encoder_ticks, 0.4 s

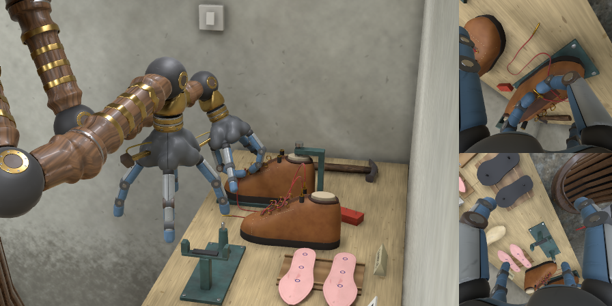R joints 73 61 -103 133 60 -101 -29, 468 -260 1074, 0 0 -100, 0 100 0, 195, tips 0 -110 179, 109 0 179, 0 109 179, -109 0 179. L joints -62 32 101 104 -6 -85 -61, 658 286 897, 43 -17 -88, -85 23 -47, 12, tips 0 16 163, 144 0 159, 0 -16 163, -145 0 158. Torso joints 546. Base. Camera 549 -1653 1790, 3 92 -39, 100 -3 -1
2875,2747,877,3565,2736,903,1720,195,0,-110,179,109,0,179,0,109,179,-109,0,179,1345,2411,3201,3232,1985,1083,1354,12,0,16,163,144,0,159,0,-16,163,-145,0,158,546,0,0,2048

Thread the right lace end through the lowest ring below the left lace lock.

2875,2747,877,3565,2736,903,1720,195,0,-110,179,109,0,179,0,109,179,-109,0,179,1345,2411,3201,3232,1985,1083,1354,3,0,11,163,146,0,158,0,-11,163,-147,0,157,546,0,0,2048
